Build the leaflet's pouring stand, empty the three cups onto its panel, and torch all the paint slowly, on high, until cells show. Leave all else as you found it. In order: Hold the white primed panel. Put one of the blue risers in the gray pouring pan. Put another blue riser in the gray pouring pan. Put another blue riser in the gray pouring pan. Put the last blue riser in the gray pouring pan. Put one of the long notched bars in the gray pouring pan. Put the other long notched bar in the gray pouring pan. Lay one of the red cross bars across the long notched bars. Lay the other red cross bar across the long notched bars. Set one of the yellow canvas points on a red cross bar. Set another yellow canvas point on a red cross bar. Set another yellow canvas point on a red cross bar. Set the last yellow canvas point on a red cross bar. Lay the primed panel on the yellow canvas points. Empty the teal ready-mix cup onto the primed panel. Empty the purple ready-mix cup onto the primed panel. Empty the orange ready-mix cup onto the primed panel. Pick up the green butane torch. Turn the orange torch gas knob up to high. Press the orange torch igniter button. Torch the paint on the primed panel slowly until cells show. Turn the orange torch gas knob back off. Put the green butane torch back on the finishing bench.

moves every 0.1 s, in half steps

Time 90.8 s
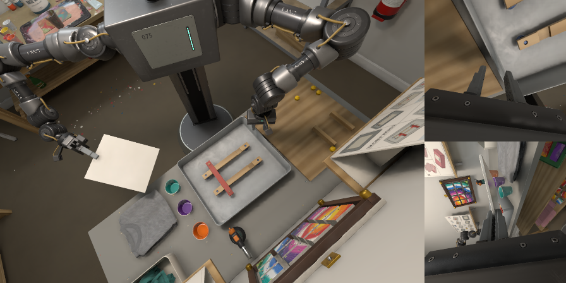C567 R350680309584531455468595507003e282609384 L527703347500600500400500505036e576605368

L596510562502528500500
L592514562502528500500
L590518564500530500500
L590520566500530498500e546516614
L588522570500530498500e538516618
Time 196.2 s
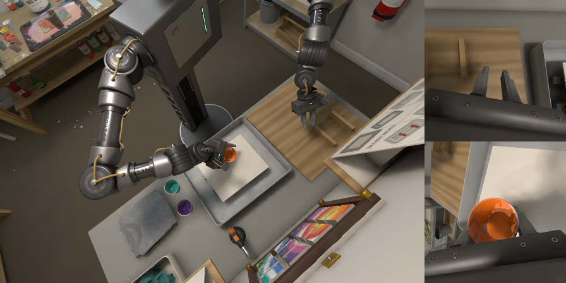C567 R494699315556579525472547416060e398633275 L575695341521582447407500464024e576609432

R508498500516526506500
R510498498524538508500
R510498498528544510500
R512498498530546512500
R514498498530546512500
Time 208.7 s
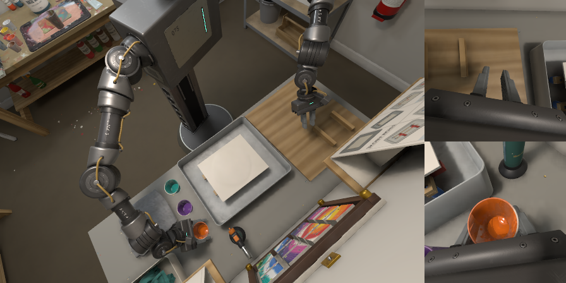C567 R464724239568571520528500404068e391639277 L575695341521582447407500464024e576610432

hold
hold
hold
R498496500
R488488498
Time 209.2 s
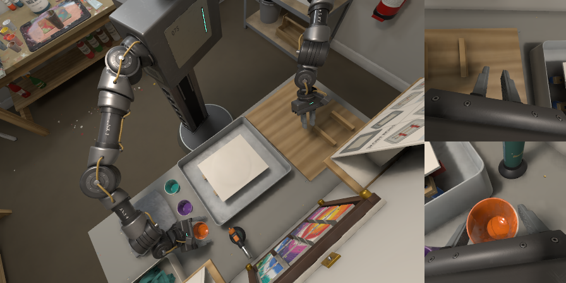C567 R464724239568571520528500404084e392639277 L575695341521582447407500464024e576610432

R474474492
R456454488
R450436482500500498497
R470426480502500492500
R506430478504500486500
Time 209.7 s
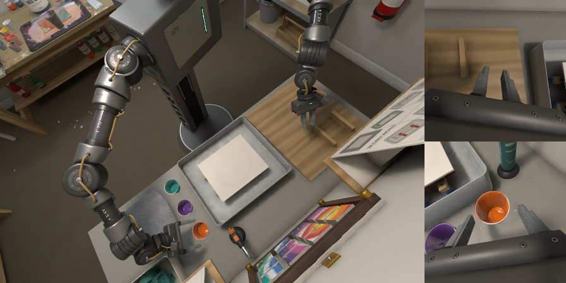C567 R455711235570569520527499404081e384631277 L575695341521582446407500464024e576610432

R556456482506502480497
R594482484508502476500
R608500488508502474497
R600506488506504476500
R582512492504504480497
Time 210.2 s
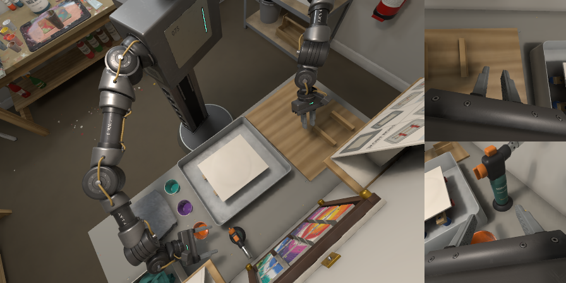C567 R473706231581554522526500403075e398639276 L576695341521582447407500464024e576609432

R562510494504502484500
R542506496502502488497
R524504496500502492500
R510502498500500496497
hold
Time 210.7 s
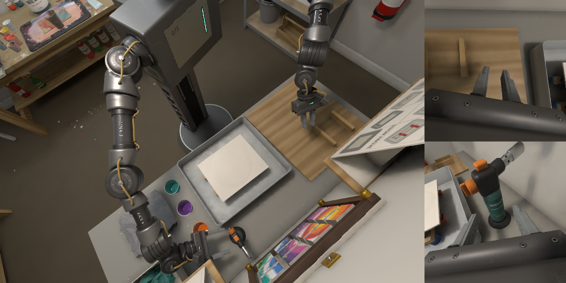C567 R486708230587544522525500403066e409645277 L575695341521582447407500464024e576609432

R500498500500500500497
hold
R500500500500502500497
R500500500500500500495
R506504502500500500500
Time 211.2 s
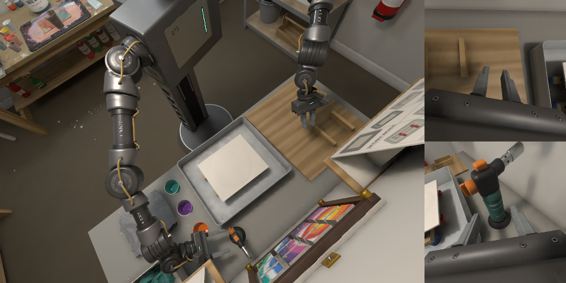C567 R486708230587544522525500403058e409645277 L575695341521582447407500464024e576610432

R518508504
R532516508
R540520510
R544522512
R542520510
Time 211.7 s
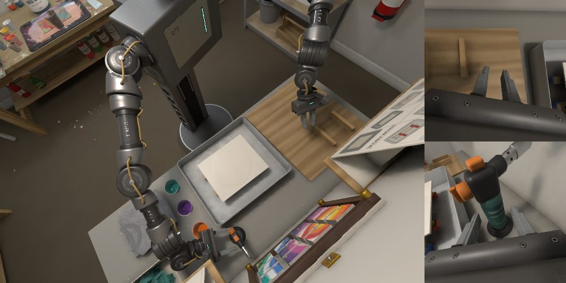C567 R493711231587544522525500403058e417648279 L575695341521582447407500464024e576610432

R534516508
R524510506
R512506504
R504502502500500500460
R500500500500500500460
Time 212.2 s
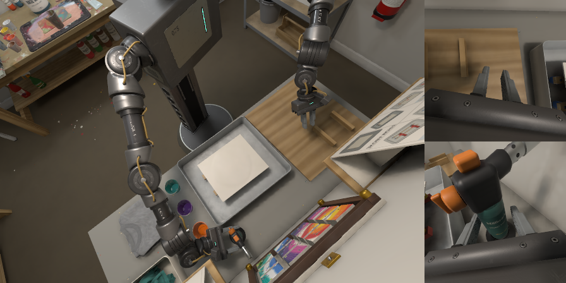C567 R499714233587544522525500403054e423651280 L575695341521582447407500464024e576609432

R500498500500500500460
R500500500500500500461
hold
hold
hold
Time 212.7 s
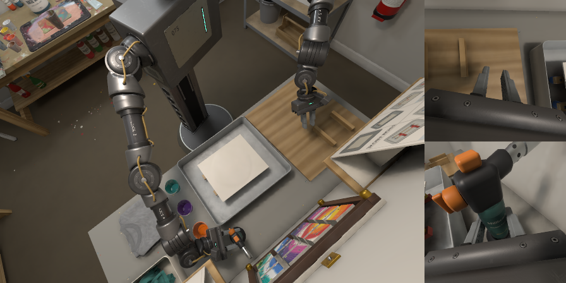C567 R499714233587544522525500403038e423651280 L575695341521582447407500464024e576610432

R500488502
R500474504
R504450512
R508430526500500500500
R512418536
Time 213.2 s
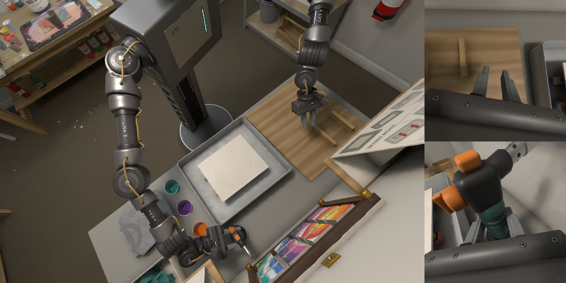C567 R500706235587544522524500403038e412645277 L575695341521582447407500464024e576610432

R514416542
R520428550502504500500 L492494500498502498500
R524440558504508500500 L478486500494504498500
R528462576506516502500 L454470500486508498500
R532478590508524502500 L432454500478512496500
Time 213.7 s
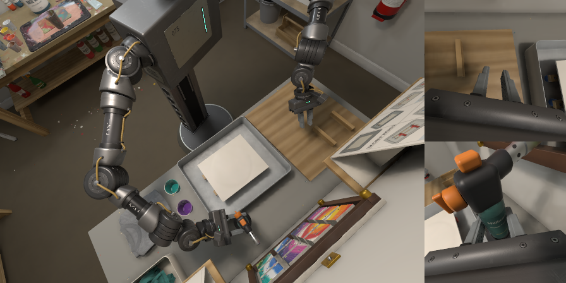C567 R506689249588545517518502402038e395639276 L571692341520579442406499467024e576609434

R534490600512528502500 L416442500472516494500
R534494602512530502500 L410438500470516494500
R534496602512530502500 L408438500470516496500
R534496600512530502500 L408440500472516496500
R534496598510530502500 L408438500472518494500e504510506
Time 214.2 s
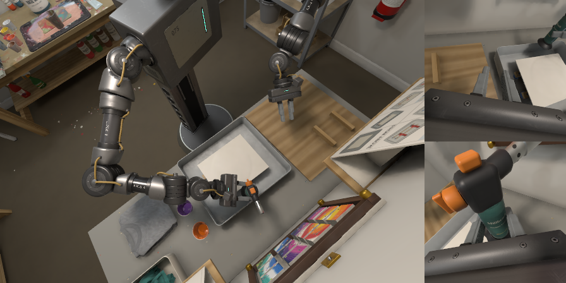C567 R515688275589546497490513401038e391645279 L548676341514561422402497480024e579609440

R534498600510530504500 L406438500470518494500e504518502
R532498596510528504500 L410442490468518494500e502542500
R532496594510528504500 L414446476466520496500e500574500
R528498586510526502500 L432464460468520498500e494596496
R524498570508522502500 L462484448472516498500e488598492
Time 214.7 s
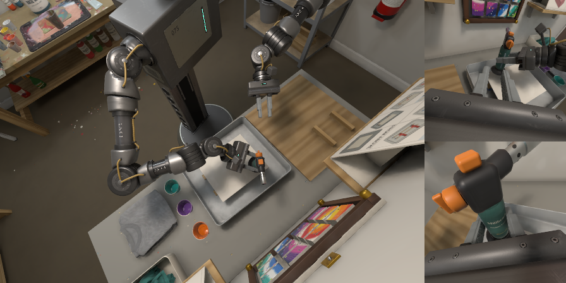C567 R523687300584550479465521409038e406655281 L525662336502537407400499497024e578621439

R516500552506516502500 L482498450478510498500e486580490
R510498530504510502500 L494502464486506500500
R504498514 L498502482492504500500
R500498506500502500500
R500498502
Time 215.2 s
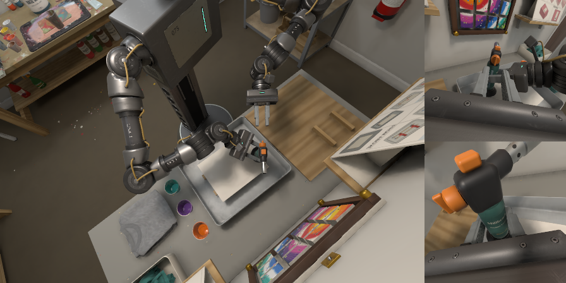C567 R525687308581552474457524413038e415658283 L523662328497526403400500503024e576632437

hold
hold
hold
L498504486
L496508470
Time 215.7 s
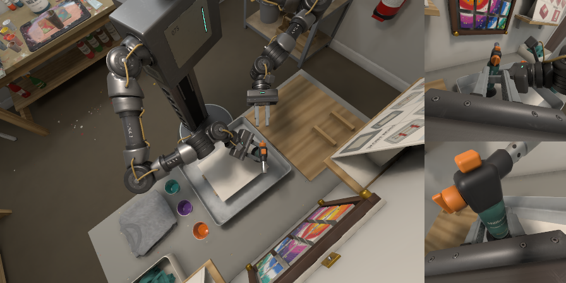C567 R526687308581552474457524413038e415659283 L523662328497526403400500503024e576633437

L496512458498500500500
L498514452
L498512456
L498508464
L498506474
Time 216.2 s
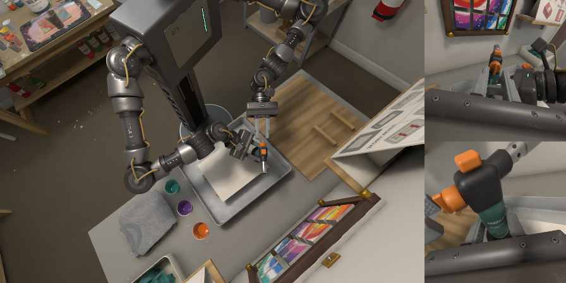C567 R526687308581552474457524413038e415659283 L523666316497525403400500503024e572635429

L498504480
L500502490
L500500496500500500476
hold
L500500502
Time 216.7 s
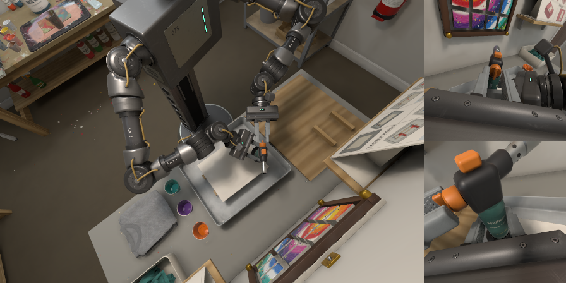C567 R526687308581552474457524413038e415659283 L522666313497525403400500503019e571636426

hold
hold
hold
L498500500500498502500
L498500500500496514500
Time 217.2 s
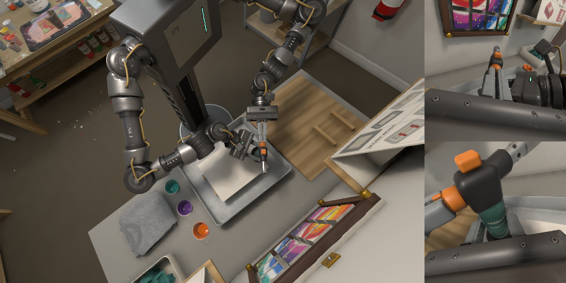C567 R525687308581552474457524413038e415659283 L522667314497525403400500503004e570636427

L498500500500492532500
L500500500502486556500
L500500502502482576500e496534512
L500500502502478586500
L498498500502478588500
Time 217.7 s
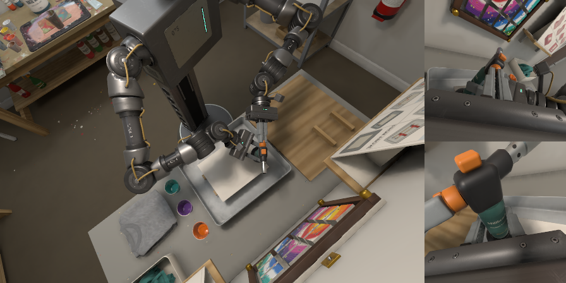C567 R525688308581552474457523413038e416658283 L522667314497524403410457492004e569644429

L498498500502480586500
L498500500502480588500
L500500502502478588500
L500500502502478588500e486540512
L500500500502480588500
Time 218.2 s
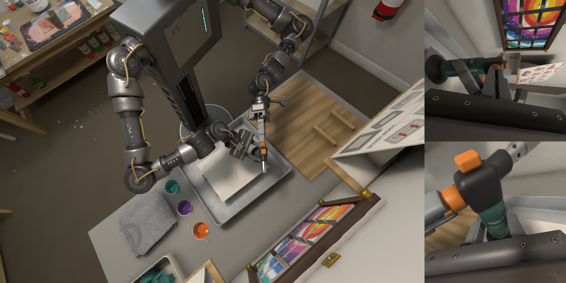C567 R525688308581552473456523413038e416658283 L522667314498524403477406477004e566656432

R500496500500500498500 L498500500502480586500
L498500500502482580500
L498500500502484570500
L498500500500488552500
L498500500500494532500
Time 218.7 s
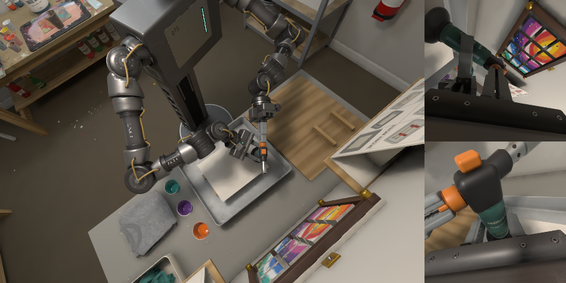C567 R525688308581552473456522413038e416658283 L522667313498525403541412477004e561665434

L498500500500498516500
L498500500498500508516
hold
hold
L498500500500502500500
